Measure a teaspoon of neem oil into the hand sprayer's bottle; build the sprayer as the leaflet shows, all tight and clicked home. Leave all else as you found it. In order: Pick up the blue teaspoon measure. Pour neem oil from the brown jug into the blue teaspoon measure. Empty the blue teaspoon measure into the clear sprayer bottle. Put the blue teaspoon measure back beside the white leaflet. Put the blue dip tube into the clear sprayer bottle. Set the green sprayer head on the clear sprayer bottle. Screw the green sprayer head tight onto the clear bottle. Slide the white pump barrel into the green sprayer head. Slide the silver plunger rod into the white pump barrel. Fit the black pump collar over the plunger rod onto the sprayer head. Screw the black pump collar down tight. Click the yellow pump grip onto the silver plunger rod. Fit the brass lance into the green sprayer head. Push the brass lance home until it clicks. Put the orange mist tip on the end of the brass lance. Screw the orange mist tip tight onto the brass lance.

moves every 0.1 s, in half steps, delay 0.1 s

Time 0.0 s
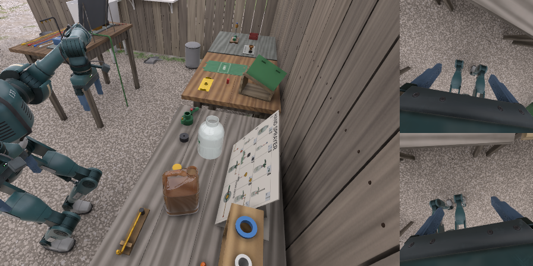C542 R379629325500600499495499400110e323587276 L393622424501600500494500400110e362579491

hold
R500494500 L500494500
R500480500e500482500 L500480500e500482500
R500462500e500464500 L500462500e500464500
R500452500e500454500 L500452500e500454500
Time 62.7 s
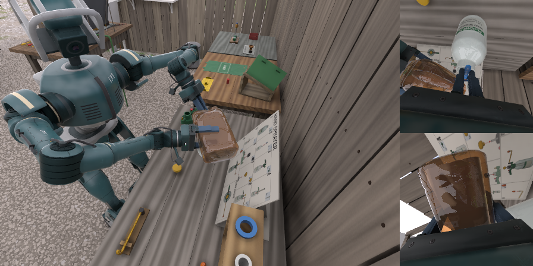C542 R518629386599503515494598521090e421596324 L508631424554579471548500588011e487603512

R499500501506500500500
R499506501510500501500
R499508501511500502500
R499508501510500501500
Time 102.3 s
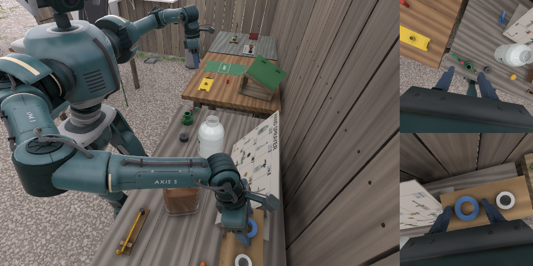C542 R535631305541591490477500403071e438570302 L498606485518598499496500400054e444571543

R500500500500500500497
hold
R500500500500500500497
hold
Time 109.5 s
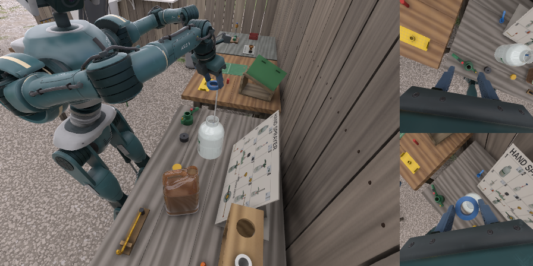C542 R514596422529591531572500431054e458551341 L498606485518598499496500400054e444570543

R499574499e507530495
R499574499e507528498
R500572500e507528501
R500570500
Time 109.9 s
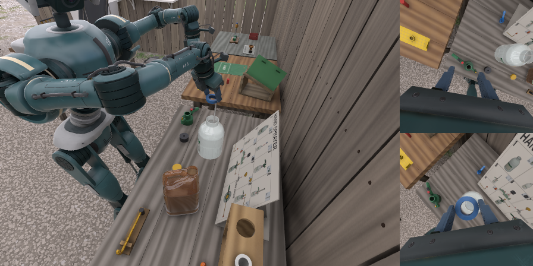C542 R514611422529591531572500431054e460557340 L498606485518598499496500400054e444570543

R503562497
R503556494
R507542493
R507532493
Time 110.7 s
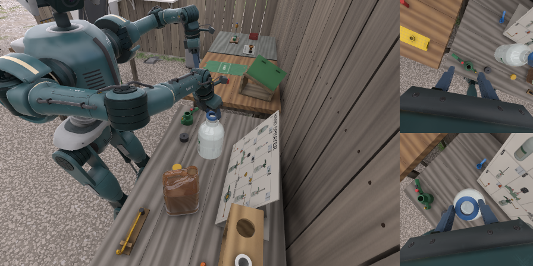C542 R516630420529591531572500431054e461567339 L498606485518598499496500400054e444570543

hold
hold
hold
hold
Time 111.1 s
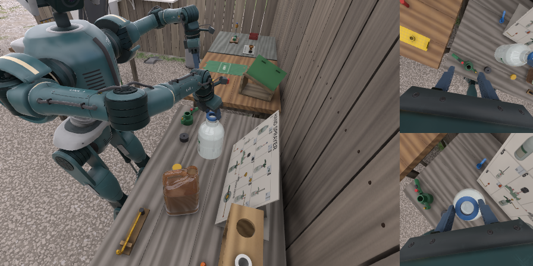C542 R516630420529591531572500431054e461567339 L498606485518598499496500400054e444570543

hold
hold
R500504500
R500508500499500501500
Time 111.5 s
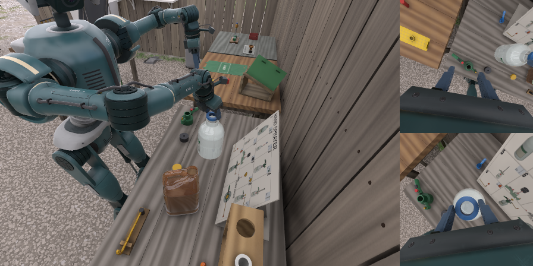C542 R516630420529591531572500431054e461567339 L498606485518598499496500400054e444570543

R500512500
R500512500
R500512500
R500512500
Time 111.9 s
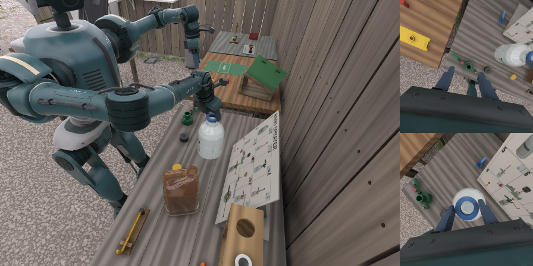C542 R516632420528591530572500431054e461568340 L498606485518598499496500400054e444570543

R500512500
R500500500
hold
hold
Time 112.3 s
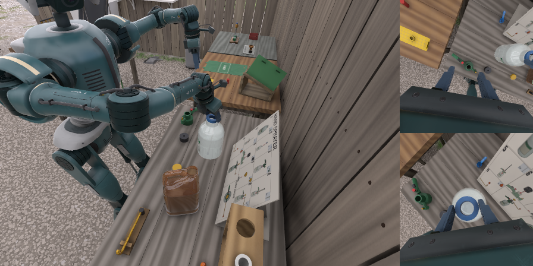C542 R516633420529591530572500431054e462569340 L498606485518598499496500400054e444570543

hold
hold
hold
hold
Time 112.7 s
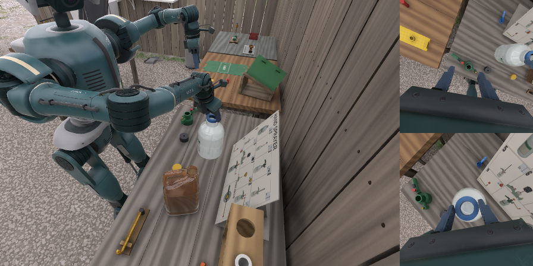C542 R516633420529591530572500431054e462569340 L498606485518598499496500400054e444570543

hold
hold
hold
R499500499
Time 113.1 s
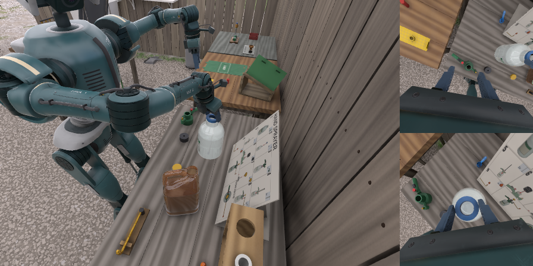C542 R516633420529591530572500431054e462569340 L498606485518598499496500400054e444570543

hold
hold
hold
hold
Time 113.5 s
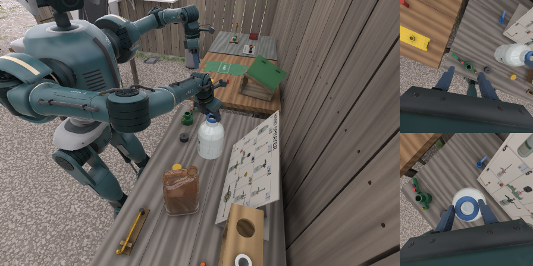C542 R516633420529591530572500431054e461569340 L498606485518598499496500400054e444570543

hold
hold
hold
hold
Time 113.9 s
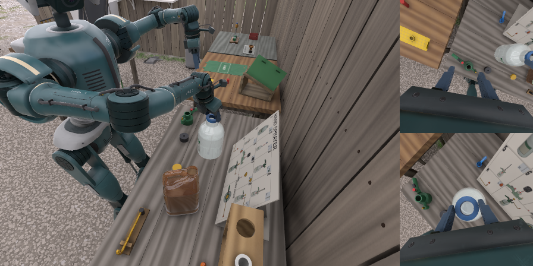C542 R516633420529591530572500431054e461569340 L498606485518598499496500400054e444570543

hold
hold
hold
hold
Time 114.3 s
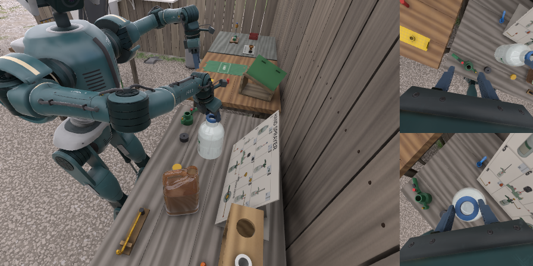C542 R516633420529591530572500431054e461569340 L498606485518598499496500400054e444570543

hold
hold
hold
hold
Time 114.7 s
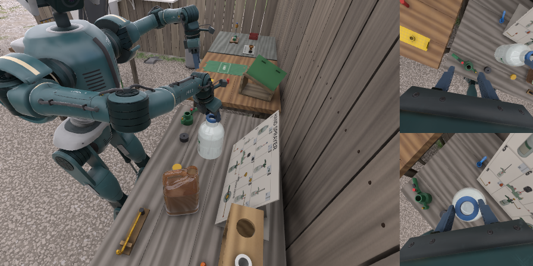C542 R516633420529591530572500431054e461569340 L498606485518598499496500400054e444570543

hold
hold
hold
hold
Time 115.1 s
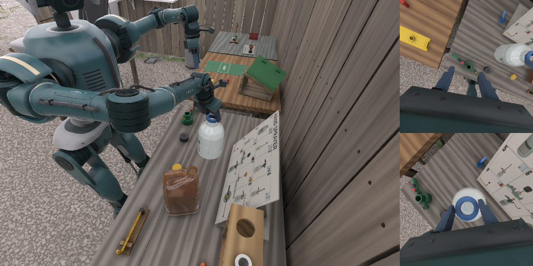C542 R516633420529591530572500431054e461569340 L498606485518598499496500400054e444570543

hold
hold
hold
hold
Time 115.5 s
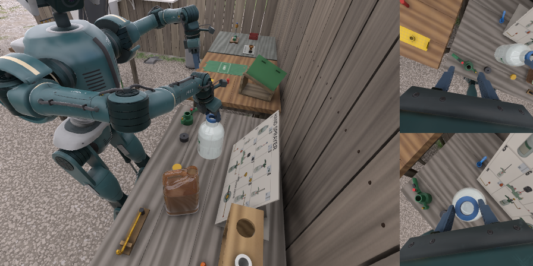C542 R516633420529591530572500431054e461569340 L498606485518598499496500400054e444570543

hold
hold
hold
hold
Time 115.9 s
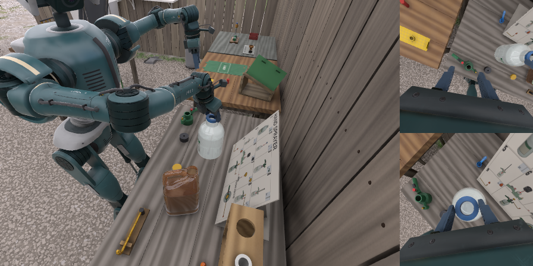C542 R516633420529591530572500431054e461569340 L498606485518598499496500400054e444570543

hold
hold
hold
hold
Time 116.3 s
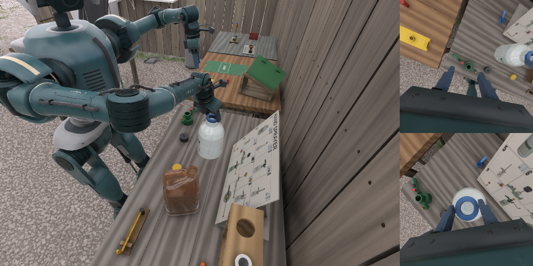C542 R516633420529591530572500431054e461569340 L498606485518598499496500400054e444570543

hold
hold
hold
hold
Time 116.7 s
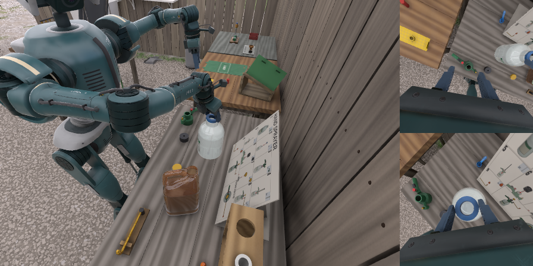C542 R516633420529591530572500431054e461569340 L498606485518598499496500400054e444570543

hold
hold
hold
hold
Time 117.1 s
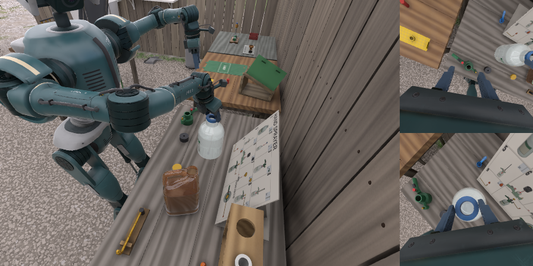C542 R516633420529591530572500431054e461569340 L498606485518598499496500400054e444570543

hold
hold
hold
hold
